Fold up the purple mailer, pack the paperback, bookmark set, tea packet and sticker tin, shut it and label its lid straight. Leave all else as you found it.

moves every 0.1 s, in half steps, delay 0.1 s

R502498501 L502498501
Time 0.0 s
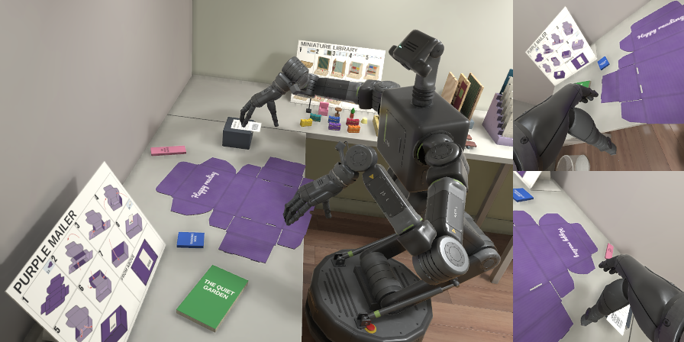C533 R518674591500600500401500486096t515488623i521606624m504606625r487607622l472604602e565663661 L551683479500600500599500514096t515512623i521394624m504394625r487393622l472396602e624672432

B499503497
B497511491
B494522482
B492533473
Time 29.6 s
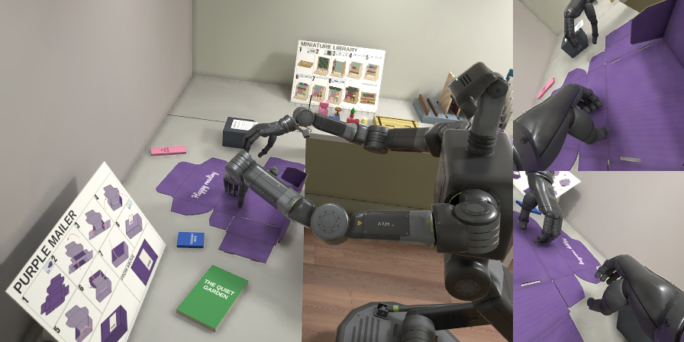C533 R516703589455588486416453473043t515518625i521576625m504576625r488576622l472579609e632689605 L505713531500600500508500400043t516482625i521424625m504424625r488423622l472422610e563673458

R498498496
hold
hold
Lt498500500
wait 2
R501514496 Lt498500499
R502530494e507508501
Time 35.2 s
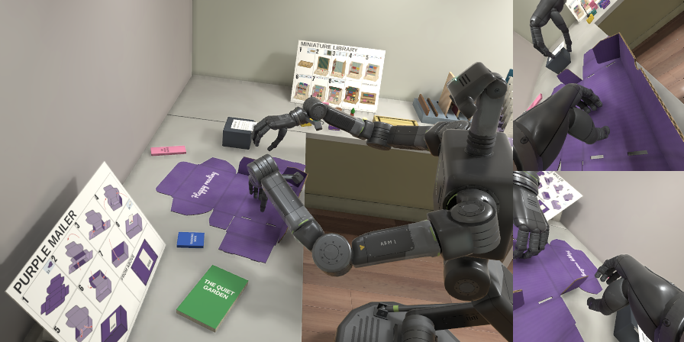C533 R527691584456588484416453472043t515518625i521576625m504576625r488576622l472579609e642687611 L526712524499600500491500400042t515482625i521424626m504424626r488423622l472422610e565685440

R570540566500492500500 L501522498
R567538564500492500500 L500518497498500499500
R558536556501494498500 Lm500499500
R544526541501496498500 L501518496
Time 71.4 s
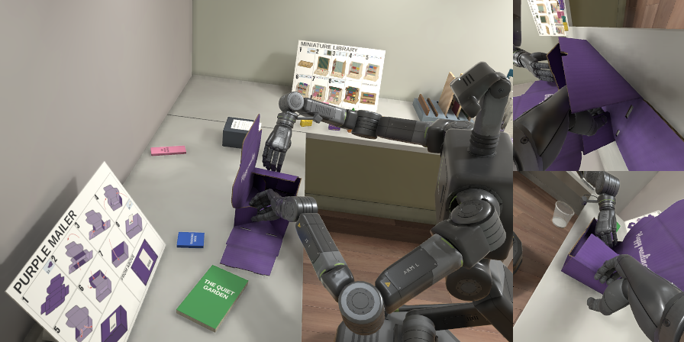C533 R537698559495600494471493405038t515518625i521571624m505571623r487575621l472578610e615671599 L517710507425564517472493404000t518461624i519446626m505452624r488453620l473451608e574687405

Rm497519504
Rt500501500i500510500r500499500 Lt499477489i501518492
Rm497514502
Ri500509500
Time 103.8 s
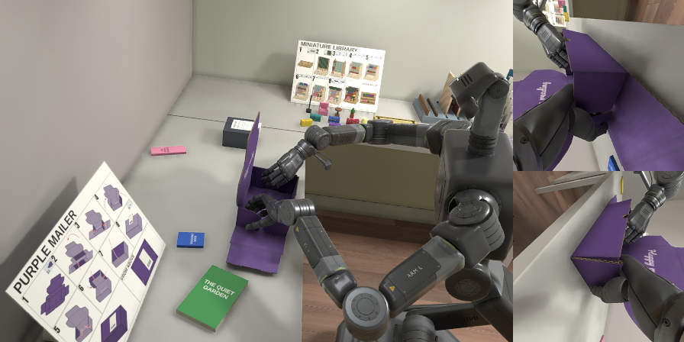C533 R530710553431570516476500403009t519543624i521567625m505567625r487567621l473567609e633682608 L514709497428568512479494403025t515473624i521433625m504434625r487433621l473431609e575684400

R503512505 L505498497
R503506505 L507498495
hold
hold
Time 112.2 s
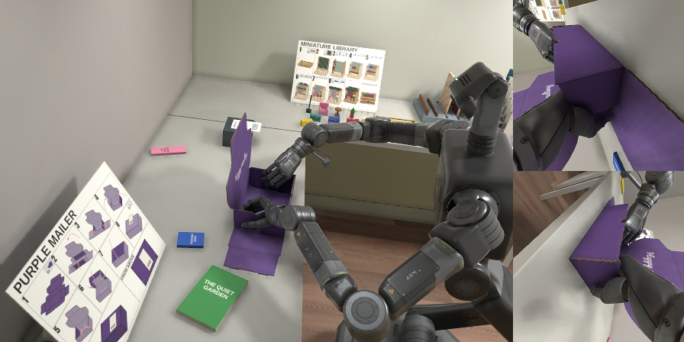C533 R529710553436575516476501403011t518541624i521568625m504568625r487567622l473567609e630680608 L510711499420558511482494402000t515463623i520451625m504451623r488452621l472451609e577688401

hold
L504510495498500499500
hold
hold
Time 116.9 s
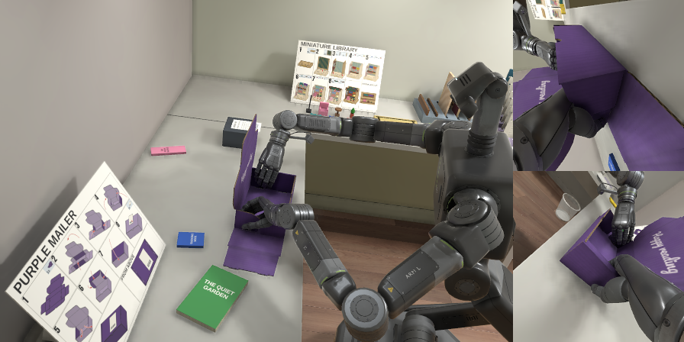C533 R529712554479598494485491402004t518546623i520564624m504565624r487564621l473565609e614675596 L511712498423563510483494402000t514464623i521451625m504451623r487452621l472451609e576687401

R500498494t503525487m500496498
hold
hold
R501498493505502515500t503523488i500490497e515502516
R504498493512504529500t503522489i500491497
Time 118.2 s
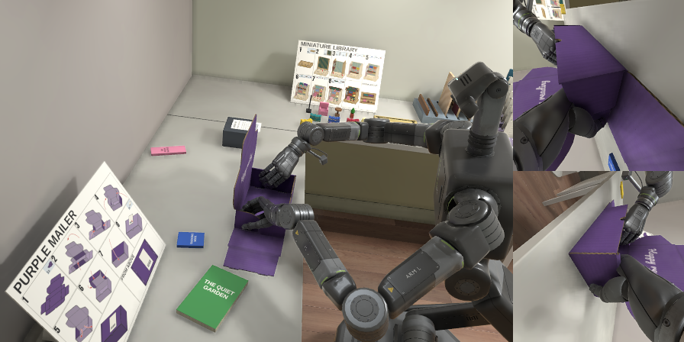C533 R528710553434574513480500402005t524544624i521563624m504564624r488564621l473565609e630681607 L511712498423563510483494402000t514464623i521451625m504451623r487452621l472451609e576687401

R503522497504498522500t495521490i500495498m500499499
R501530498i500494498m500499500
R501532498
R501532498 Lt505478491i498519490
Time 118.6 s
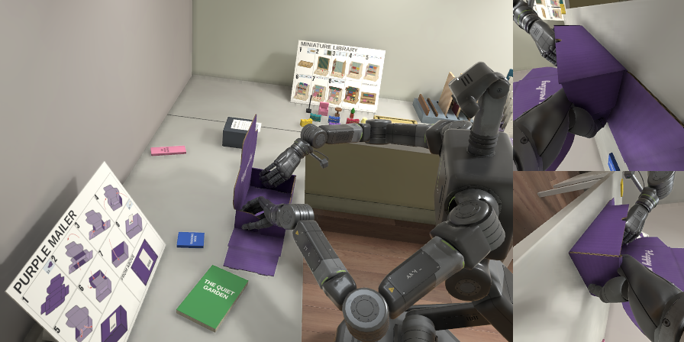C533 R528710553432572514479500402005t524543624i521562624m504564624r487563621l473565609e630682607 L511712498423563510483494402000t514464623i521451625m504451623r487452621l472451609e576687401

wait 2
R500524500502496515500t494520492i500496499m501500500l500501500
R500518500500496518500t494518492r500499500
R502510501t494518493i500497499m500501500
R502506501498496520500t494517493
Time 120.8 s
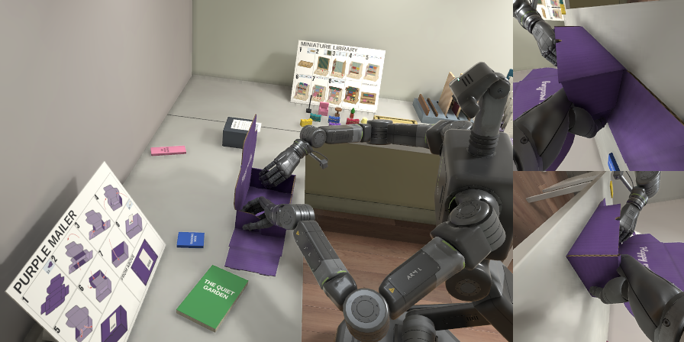C533 R528710553432573507480490403009t519541625i521563624m504566624r487564622l473566609e632682608 L511712498423563510483494402000t515464623i521452625m504452623r487452621l472451609e576687401

R500496497518494495500t497510497m500501501
R500498497512494495500i500501501
hold
Rt498507497
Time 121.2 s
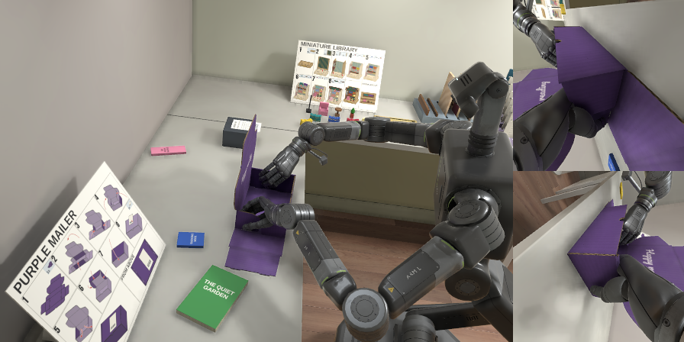C533 R528710553435575512482501402008t518543625i521565625m504567625r487564622l473566609e629679607 L511712498423563510483494402000t515464623i521452625m504452623r487452621l472451609e576687401

hold
hold
L503510497
L503508497498500496500
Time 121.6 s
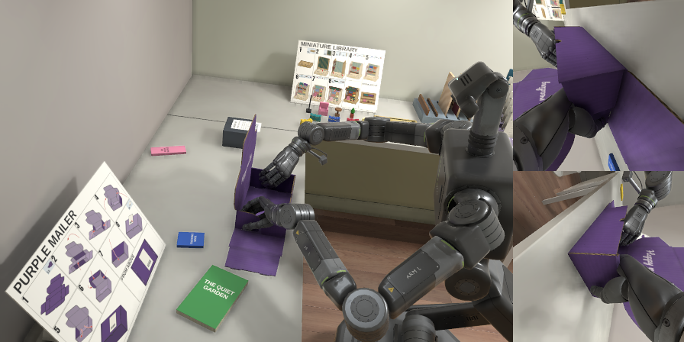C533 R528710553435575511483500401009t518542624i521565625m504567625r487564622l473566609e629679607 L511712498423563510483494402000t515464623i521452625m504452623r487452621l472451609e576687401

L503506497500500494500
L505504497500500494500
Rm500501500 L505502497500500494500
L507500498500498494500
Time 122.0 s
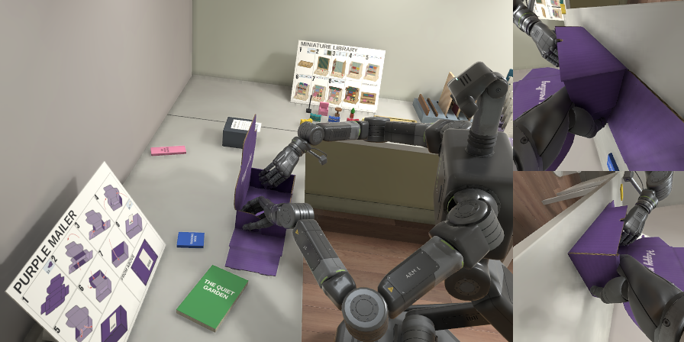C533 R528710553435575511483500401009t518542624i521565625m504567625r487564622l473566609e629679607 L511711498424565509483494402000t515464623i521451625m504452623r487452621l472451609e576686401

R503496497
L506502500
hold
hold
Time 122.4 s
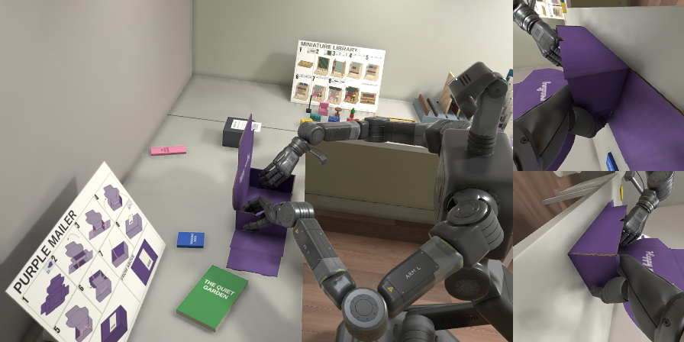C533 R528710553434575511483500401009t517542624i521565625m504568625r487564622l473566609e629679607 L512711498425566509484494402000t515464623i521451625m504452623r487452621l472451609e576686401

R500502500500498506500t499509497m500499499
R498506499501496508500t499511496i500498499
R497510500
R497516500t498512496i500498499m500499500r501498499
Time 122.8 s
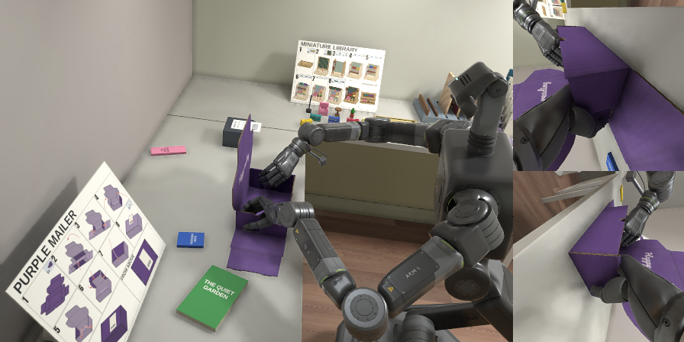C533 R527710553432573511484500401008t518543624i521564624m504567624r487564622l473566609e630680607 L512711497425566509484494401000t515464623i521451625m504452623r487452621l472451609e576686401

R497522500
R497526500
R496530502t499512496r500499500
R496534502
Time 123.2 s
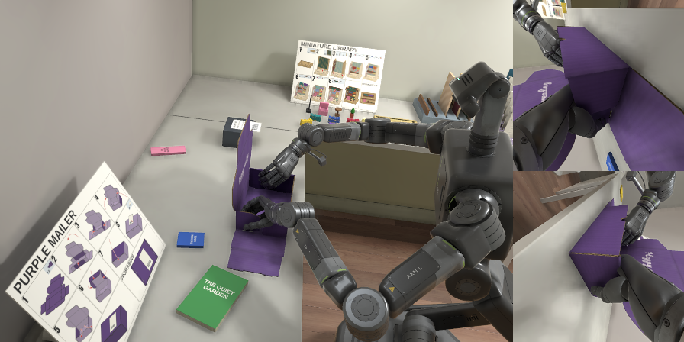C533 R527710553433573511484499401007t517542624i521564624m504566624r488564621l473566609e629680607 L512711497425566509484494401000t515464623i521451625m504452623r487452621l472451609e576686401

R496534502
hold
R495534503
R495534503503498505500
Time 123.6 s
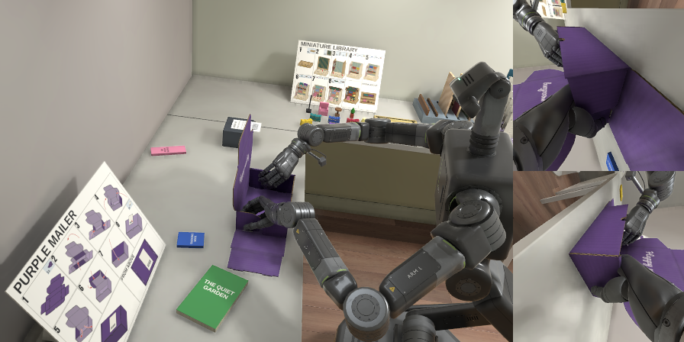C533 R527710553433574510484499401007t516542625i521563624m504566624r488563622l473566609e629680607 L512711497425566509484494401000t515464623i521451625m504452623r487452621l472451609e576686401

hold
hold
hold
hold
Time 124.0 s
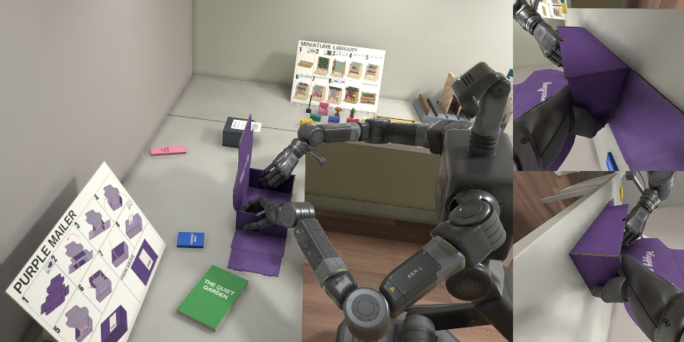C533 R527711553433574511483499401007t516542625i521563624m504566624r488563622l473566609e629680607 L512711497425566509484494401000t515464623i521451625m504452623r487452621l472451609e576686401

R497524503502496504500 Li498520489m501505497
R499514502503496503500
R500504500502496501500
R501496498
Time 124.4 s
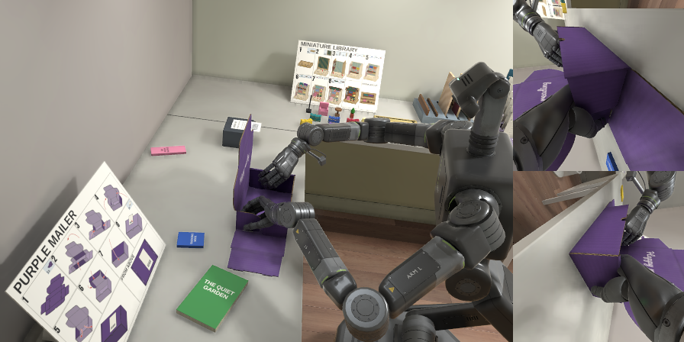C533 R527710553434575511484500401007t516543625i521564624m504566624r488564622l473566609e629680607 L512711497425566509484494401000t515464624i521452625m504452623r487452621l472451609e576686401

R501496498 Li498519490r501503499
R501496498500498503500
Rr500498499
hold
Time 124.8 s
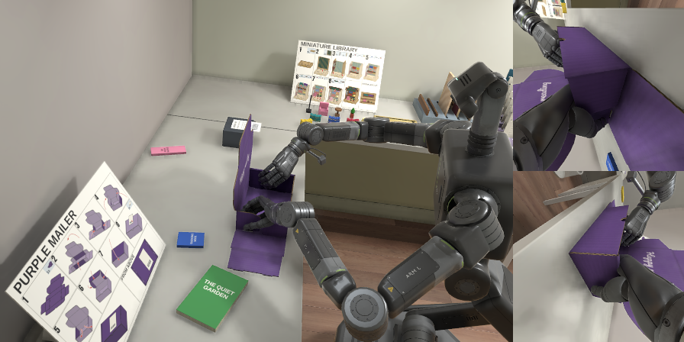C533 R527710553434574511485501401007t516543625i521564624m504566624r488563621l473566609e629680607 L512711498425566509484494402000t516464624i521452625m504452623r488453621l472451609e576686401

Ri499498500
Rt500517493i499495499m500498500 Lt502488496i499510495m500502499r500501500
Rt500519491i500494498 Lt499500500i500501500m500501500r499500500
Rt500520491i500494498m500497499 Lt500501500i500499500m500499500r500499500l500499500
Lt500501500i500498500m500498500r500498500l500498500
Lt501501500i500495501m500497500r501497500l500497500
Lt501501499i500495500m500497500r500496500l500496500
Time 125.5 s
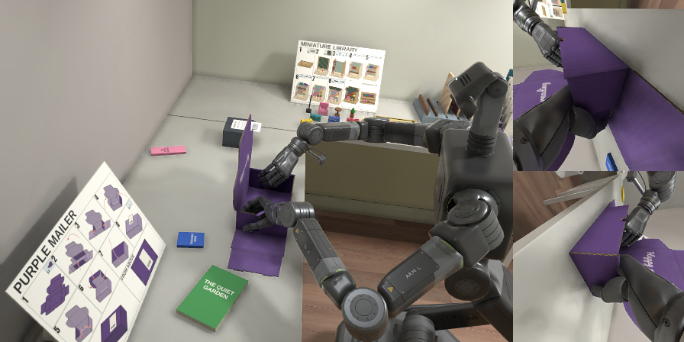C533 R527710553434574511485501401005t516544624i521563624m504564624r487564621l473566609e629680607 L512711498425566509484494402001t515468624i521452625m504451623r488452621l472450609e576686401

Lt501507500i501485500m500489501r500487501l500490500
Lt500514500i500482500m500482502r500484501l499481500
Rt501518492i500493498 Lt499518500i500476501m500478502r500481501l500480501
Lt499510500i500483500r500489500
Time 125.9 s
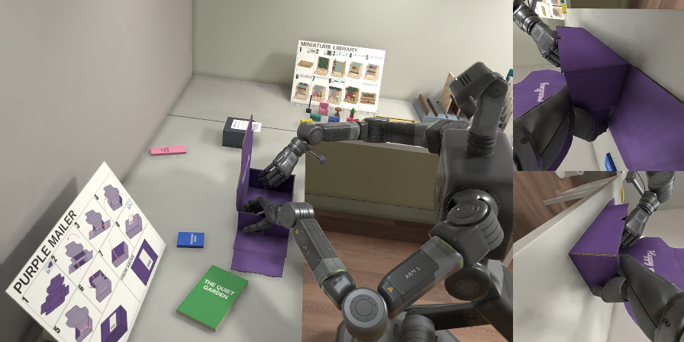C533 R527710552433574510485501401005t516544624i521564624m504565624r487564621l473566609e629680607 L512712497426566509484494402026t516478624i521436625m504436625r488438622l472435609e576686401

Lt500502500i500488499r500491499l501491499
Li500493499r500493499
Lm500499500
Li500499500
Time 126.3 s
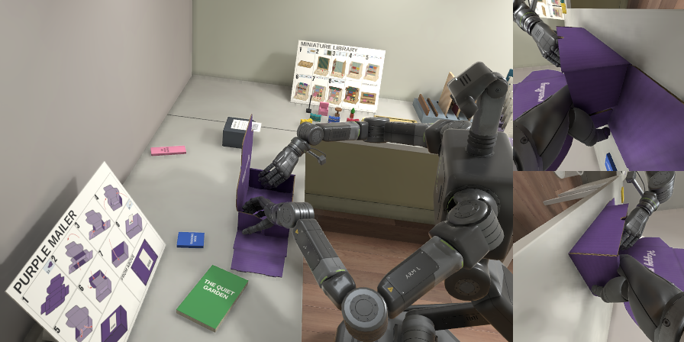C533 R527710553433574510485501401005t516544624i521564624m504565624r487564621l473566609e629680607 L512712498426566509484494402045t515483624i521421625m504425625r488425621l472423609e576686401

hold
Li500501500
Li500502500
L503496500i500503501
L503494500i500503501
L503492500
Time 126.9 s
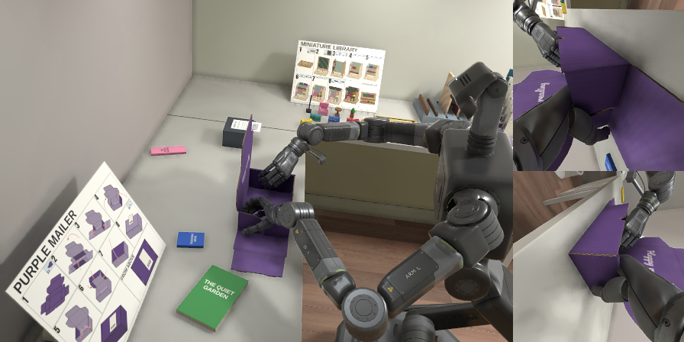C533 R527710553433574510485501401005t516544624i521564624m504565624r487564621l473566609e629680607 L512711498426566509483494402044t515483624i521423626m504424625r488423621l472422609e576686401

L503492500
L504492498i500501500
L506488500
L510482498
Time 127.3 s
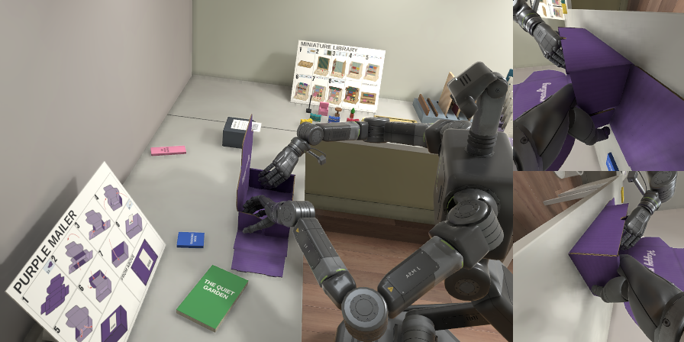C533 R527710553433574510485501401005t516544624i521564624m504565624r487564621l473566609e629680607 L513710497426566509483494402043t515483624i521424626m504424625r488423621l472422609e575686401

L517470499
L524458497
L530448497
L531444495
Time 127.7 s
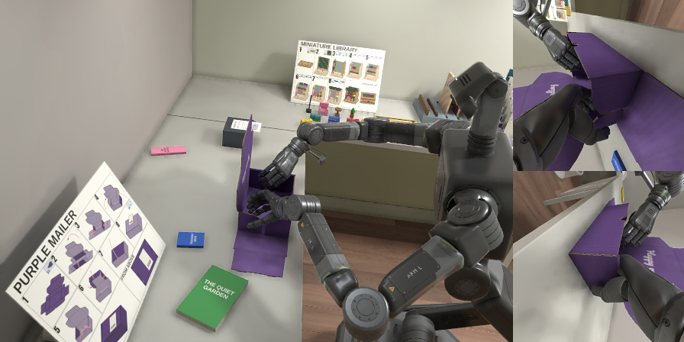C533 R527710553433574510485501401005t516544624i521564624m504565624r487564621l473566609e629680607 L517702497426566509483494402043t515483624i521424626m504424625r488423621l472422609e575683399

R506498508499502502500 L531446495
R514498520499506502500 L531448495
R520498531499512502500 L520456496504498493500
R524498537500514500500t500517493 L502472494510494482500
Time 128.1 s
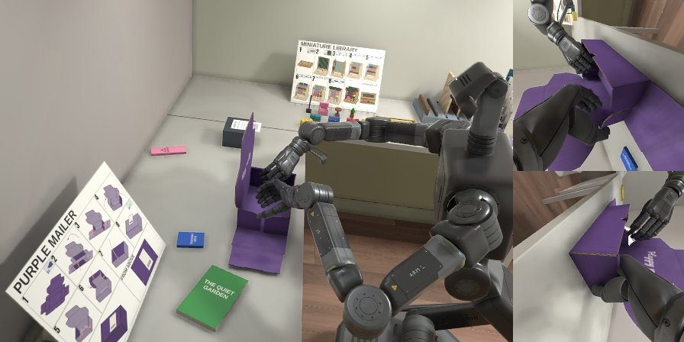C533 R529710556434574513481500402005t516544624i521564624m504565624r487564621l473566609e632680609 L522693496427567509484496401043t515483624i521424626m504424625r488423621l472422609e574680398

R522498538500514500500e531490522 L488484495517490475500
R522498535500512500500 L484488494522488472500
R519498527499508502500 L486490495522486472500
R509498514499504502500 L487490494521486470500
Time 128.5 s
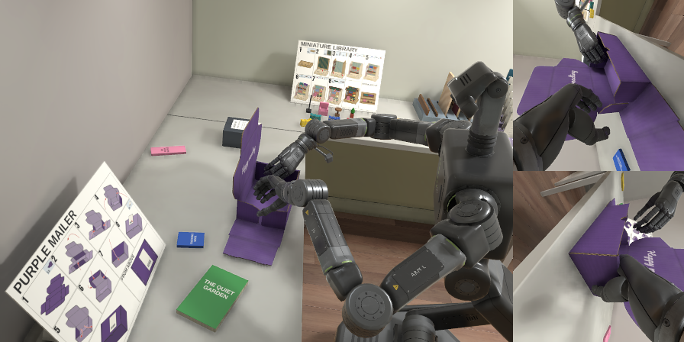C533 R533710563435574518473500404005t516544624i521564624m504565624r487564621l473566609e638678613 L520691495440578514492511401043t515483624i521424626m504424625r488423621l472422609e574679398

L487488494519488472500
R501498498 L485488492519488472500
L485490492522488472500
L487490494522488472500
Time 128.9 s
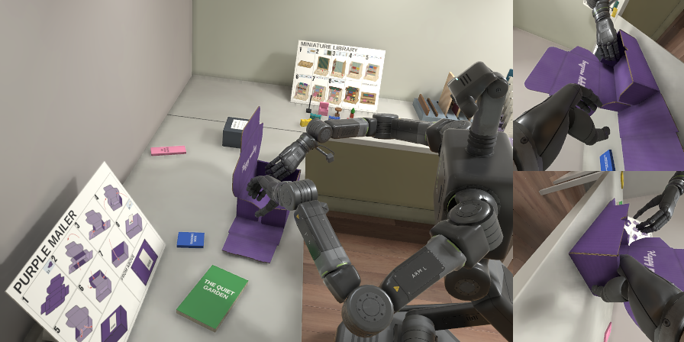C533 R534710564435574519472500404005t516544624i521564624m504565624r487564621l473566609e638678613 L517689494455587521505526404043t515483624i521424626m504424625r488423621l472422609e574680398

L488492492519488472500
L488492492519488472500
L488494492519488472500
L489496491521488473500
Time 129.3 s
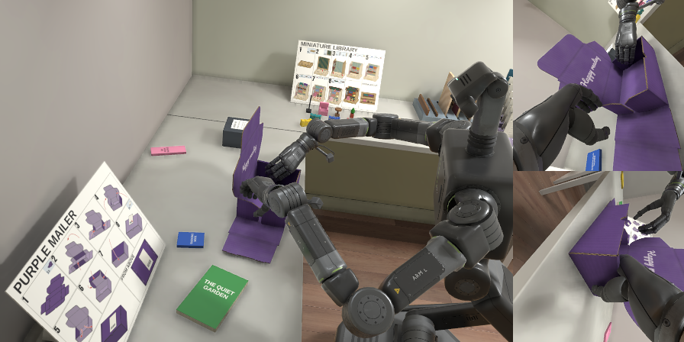C533 R534710564435574519472500404005t516544624i521564624m504565624r487564621l473566609e638678613 L515688493471591531520537409043t515483624i521424626m504424625r488423621l472422609e575681398

L488498489520486475500
L488500487517488478500
L483506474513486485500e510502485
L479524455508484494500
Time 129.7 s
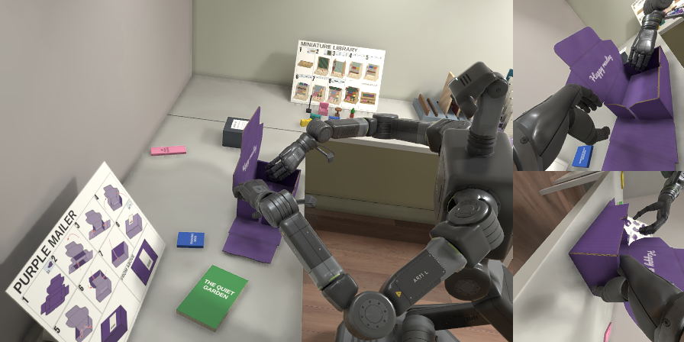C533 R534710564435574519472500404005t516544624i521564624m504565624r487564621l473566609e638678613 L512689490482590540534544417043t515483624i521424626m504424625r488423621l472422609e577683397

L474540435503482500500
L472552425503480503500
L474554427503480503500
L479548436502482501500
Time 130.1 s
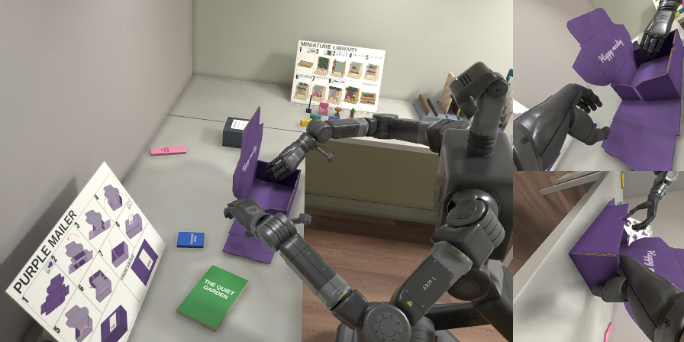C533 R534710564435574519472500404005t516544624i521564624m504565624r487564621l473566609e638678613 L506699476477589540545547424043t515483624i521424626m504424625r488423621l472422609e584685388

L486530456502488501500
L494514479
L500500494500498500500
L502496501
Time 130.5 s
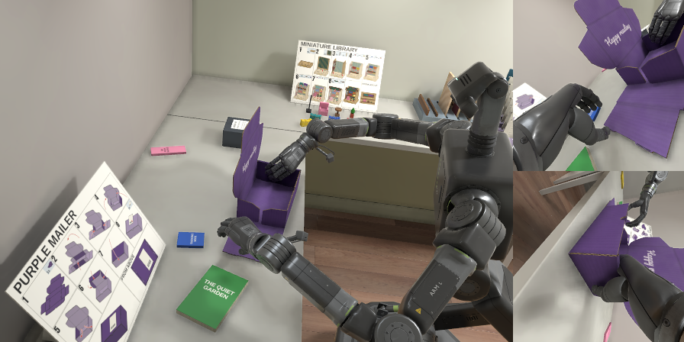C533 R534710564435574519472500404005t516544624i521564624m504565624r487564621l473566609e638678613 L504703470474588540549547427043t515483624i521424626m504424625r488423621l472422609e587685386

hold
L503498503
hold
L504496501
hold
L504496501
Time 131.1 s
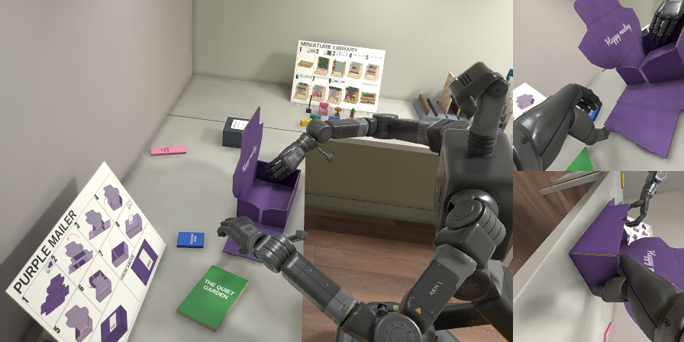C533 R534710564435574519472500404005t516544624i521564624m504565624r487564621l473566609e638678613 L504703470474588539549547427043t515483624i521424626m504424625r488423621l472422609e587685385

hold
hold
hold
R502500501 L508502497500498500500
R502502501 L514508493500496500500
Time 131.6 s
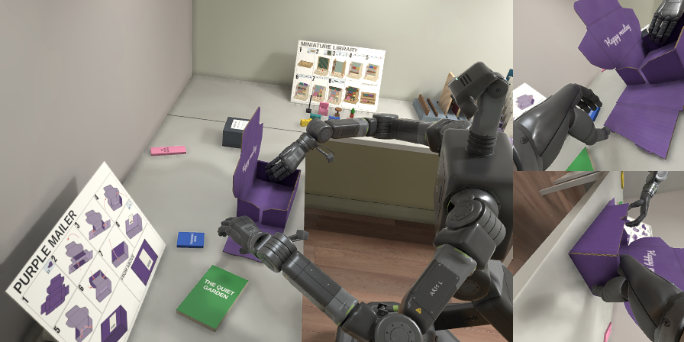C533 R534710564435574519472500404005t516544624i521564624m504565624r487564621l473566609e638678613 L505703470474588539549547427043t515483624i521424626m504424625r488423621l472422609e588685385

R503504500t499516493i499492498m500498500r501496499 L513522498
R503506500 L507534504
L503536505
L503526505
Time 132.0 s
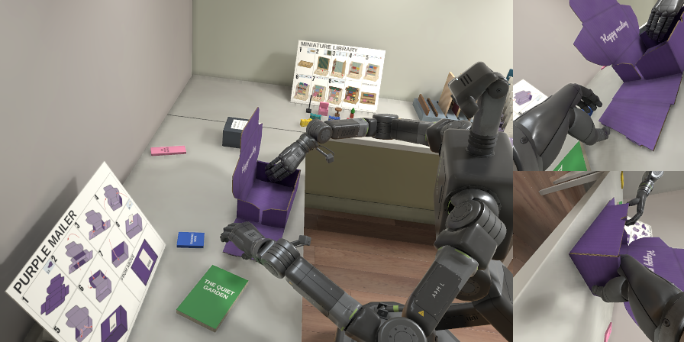C533 R534710564436574519472500404005t515544624i520563624m504565624r488564621l473566609e638678613 L506709470474588539550547428043t515483624i521424626m504424625r488423621l472422609e590687384

L504512511
L504502517
L507502522
L508500521t500501501
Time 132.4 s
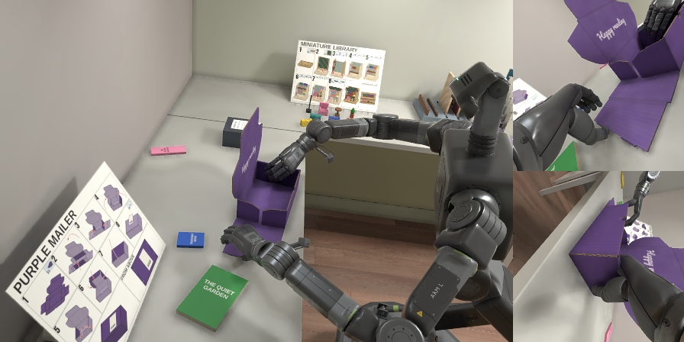C533 R534710564436574519472500404005t515544624i520563624m504565624r488564621l473566609e638678613 L507710472473588539550547428043t514482624i521424626m504424625r488423621l472422609e589688386

hold
L505500510t504499501
L505480512t506498501
L505454518t507497500
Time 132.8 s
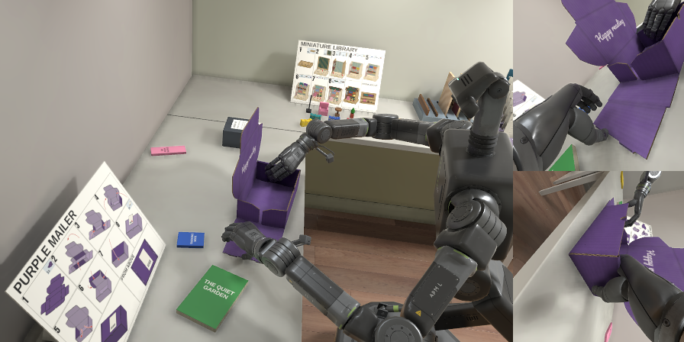C533 R534710564436574519472500404005t515544624i520563624m504565624r488564621l473566609e638678613 L507709473474589538550546427046t510486625i521424626m504424625r488423621l472422609e588688386

L509432526t508495500e482478503
L514426536t509492500
L517430547t511489500
L519438551t512489500
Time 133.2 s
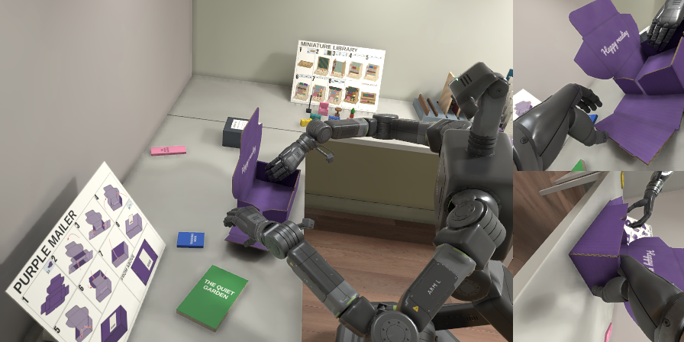C533 R534710564436574519472500404005t515544624i520563624m504565624r488564621l473566609e638678613 L509696479473588538550547427047t510487625i521424626m504424625r488423621l472422609e584684388

L515450540t512489499
L507462517t500499500
Rt501516493r500497499 L498474487t495503500
L492490464t494505500
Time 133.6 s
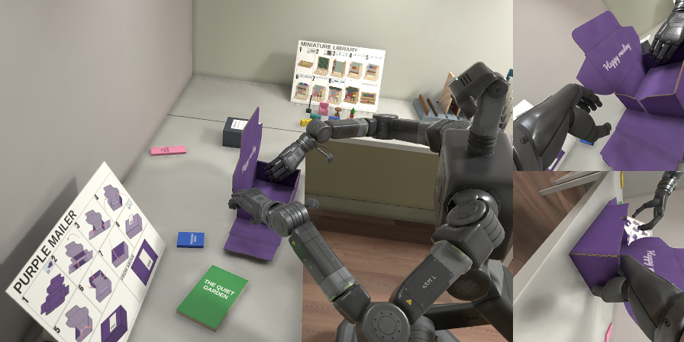C533 R534710564436574518472500404005t515544624i520563624m504565624r488564621l473566609e638678613 L510688483474588539550547427040t518479625i521424626m504424625r488423621l472422609e581683390

L488522447t497503500
L486552443
L488572453
L491578465
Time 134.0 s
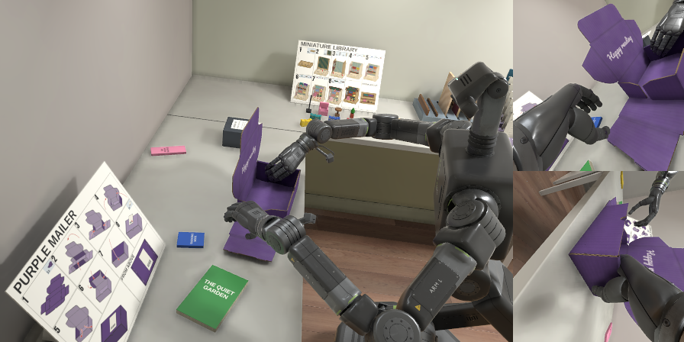C533 R534710564436574519472500404005t515544624i520563624m504565624r488564621l473566609e638678613 L507697472474588539550547427043t515482624i521424626m504424625r488423621l472422609e587683385

L496574478
L499564489
L503538508
L509512526
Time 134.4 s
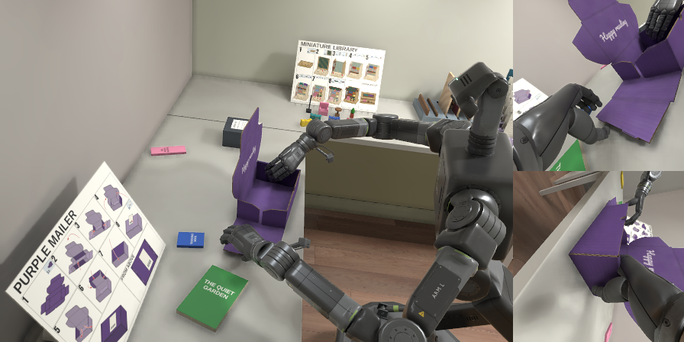C533 R534710564436574519472500404005t515544624i520563624m504565624r488564621l473566609e638678613 L506710470474588539550547428042t515482624i521424626m504424625r488423621l472422609e590688385

L512488535499504502500
L514474536500510500500
L514448539502518501500
L516430543502524501500
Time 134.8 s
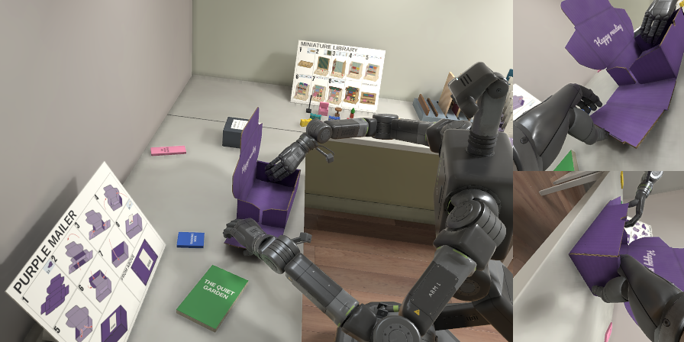C533 R534710564436574519472500404005t515544624i520563624m504565624r488564621l473566609e638678613 L509706477476588541545547424044t514484624i521424626m504424625r488423621l472422609e587688388

L520424550502526501500
L522428557503526500500t502498500
L523434565503528500500
L524440569502528501500t503497500e456486550
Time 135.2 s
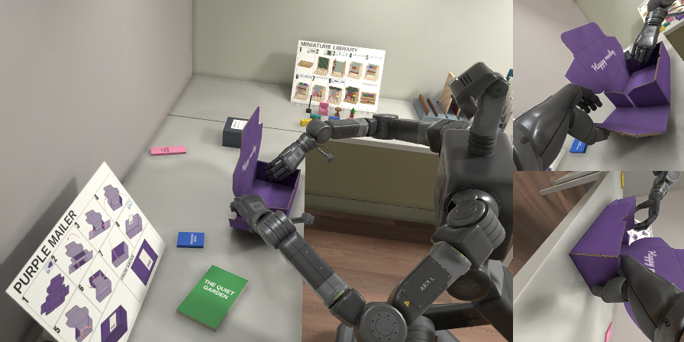C533 R534710564436574518472500404005t515544624i520563624m504565624r488564621l473566609e638678613 L513691488484587546530549418044t514484624i521424626m504424625r488423621l472422609e579685395

Rt501516494i500492497m500498499 L528450578502530501500e457488558
L528462580503528500500e462492562
L528478586503518500500t503497500
L527490588502508501500
